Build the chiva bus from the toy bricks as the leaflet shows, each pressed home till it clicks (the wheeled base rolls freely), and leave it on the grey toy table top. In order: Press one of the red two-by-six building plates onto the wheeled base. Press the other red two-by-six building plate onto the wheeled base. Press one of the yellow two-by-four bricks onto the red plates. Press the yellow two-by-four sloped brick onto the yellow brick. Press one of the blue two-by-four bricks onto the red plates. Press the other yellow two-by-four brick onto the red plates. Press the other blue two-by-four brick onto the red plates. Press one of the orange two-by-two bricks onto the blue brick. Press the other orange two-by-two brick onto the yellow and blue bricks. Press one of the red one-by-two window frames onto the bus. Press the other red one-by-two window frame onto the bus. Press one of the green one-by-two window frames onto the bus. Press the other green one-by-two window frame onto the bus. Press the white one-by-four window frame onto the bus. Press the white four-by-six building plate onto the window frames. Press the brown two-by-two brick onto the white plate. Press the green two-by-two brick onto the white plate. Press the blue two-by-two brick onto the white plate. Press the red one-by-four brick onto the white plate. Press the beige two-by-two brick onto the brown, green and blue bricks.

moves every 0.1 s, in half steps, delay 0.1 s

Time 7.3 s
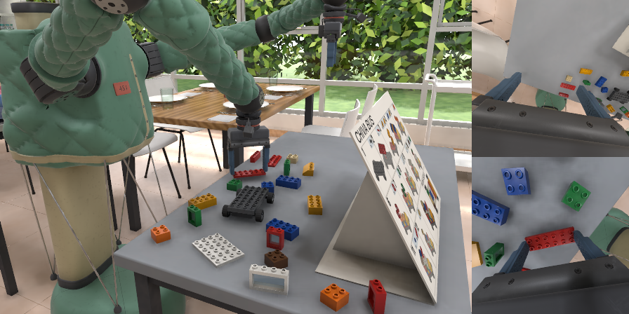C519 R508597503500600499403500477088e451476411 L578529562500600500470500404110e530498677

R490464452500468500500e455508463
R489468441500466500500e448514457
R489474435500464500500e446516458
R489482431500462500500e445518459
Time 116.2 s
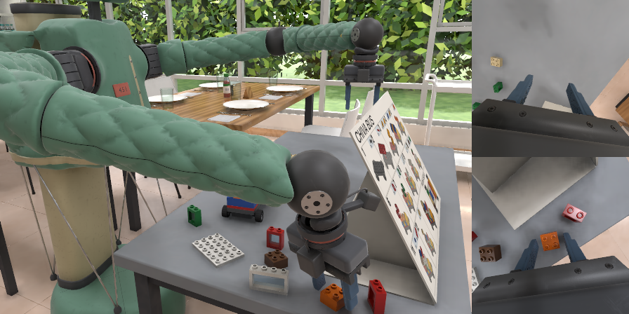C519 R538600371523596519563500422042e403514378 L595560531500600500594500467067e541510646

hold
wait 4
R499482503
R496468506500498500500
R487462530498494501500
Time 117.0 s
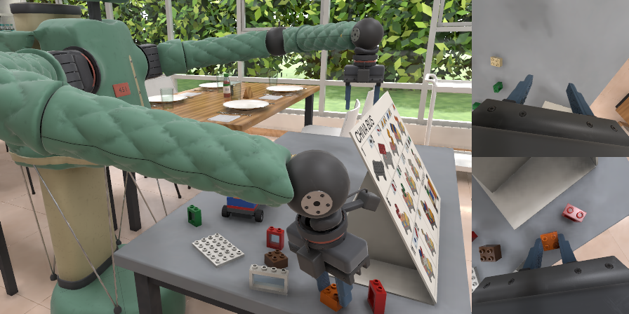C519 R538599371523596519563500422030e403514378 L595560530500600500594500467067e541510646

R477464556498490501500
R471462577500486500500
R467462583500484500500
R464464591500484500500
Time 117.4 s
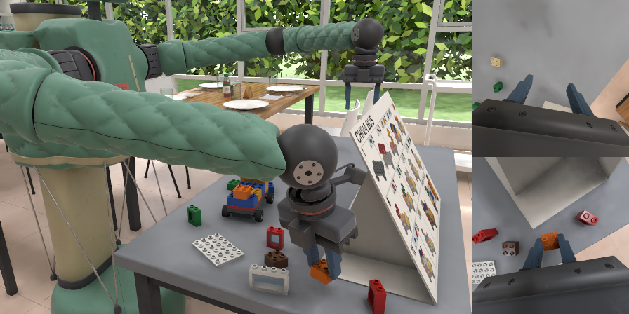C519 R534592380522596519568500426030e398512377 L595560531500600500594500467067e541510646

R464462595501482502500e491490500
R461464599501482502500e494486501
R462462600501482502500e496484502
R460462603500482500500
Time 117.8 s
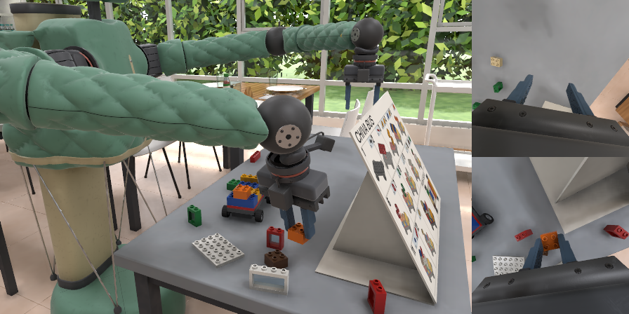C519 R527585399519596521576500435030e392510376 L595560531500600500594500467067e541510646

R462462600500482500500
R461464599501482502500
R461464599501482502500
R460468603503480501500
